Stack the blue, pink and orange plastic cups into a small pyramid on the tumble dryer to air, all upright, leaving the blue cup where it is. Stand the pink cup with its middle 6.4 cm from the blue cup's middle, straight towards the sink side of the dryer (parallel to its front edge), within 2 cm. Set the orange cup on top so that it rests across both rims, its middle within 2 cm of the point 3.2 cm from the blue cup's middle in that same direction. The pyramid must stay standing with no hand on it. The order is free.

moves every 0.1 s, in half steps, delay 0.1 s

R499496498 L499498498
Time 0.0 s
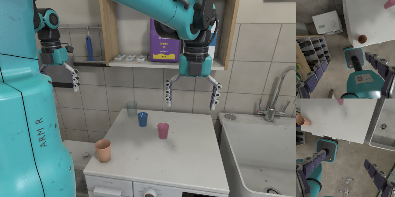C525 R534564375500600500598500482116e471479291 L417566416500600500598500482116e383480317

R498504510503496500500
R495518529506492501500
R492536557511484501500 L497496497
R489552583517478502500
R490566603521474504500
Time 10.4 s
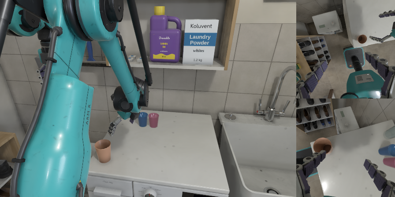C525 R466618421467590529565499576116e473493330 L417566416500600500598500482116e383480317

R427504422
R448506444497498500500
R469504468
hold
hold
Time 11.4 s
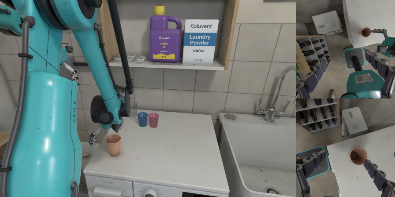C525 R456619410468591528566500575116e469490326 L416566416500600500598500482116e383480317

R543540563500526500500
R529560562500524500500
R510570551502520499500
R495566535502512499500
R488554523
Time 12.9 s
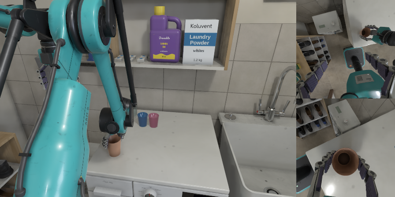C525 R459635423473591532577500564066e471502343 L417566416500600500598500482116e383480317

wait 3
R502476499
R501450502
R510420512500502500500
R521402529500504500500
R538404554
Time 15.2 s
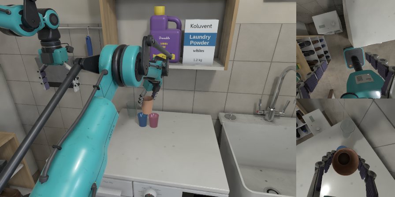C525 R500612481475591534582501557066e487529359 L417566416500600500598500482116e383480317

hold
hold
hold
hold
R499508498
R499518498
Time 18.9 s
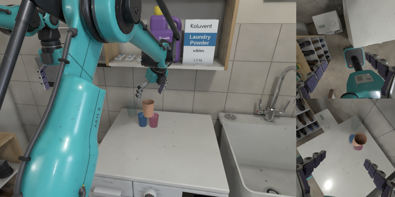C525 R503588448476591534582500557116e483496332 L417566416500600500598500482116e383480317

R499496498
hold
hold
hold
hold
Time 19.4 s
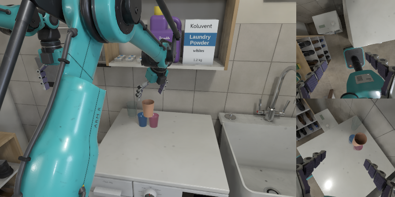C525 R503588448476591534582500557116e483496332 L417566416500600500598500482116e383480317

hold
hold
hold
hold
hold
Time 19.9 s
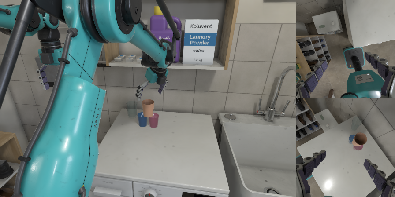C525 R503588448476591534582500557116e483496332 L417566416500600500598500482116e383480317

done
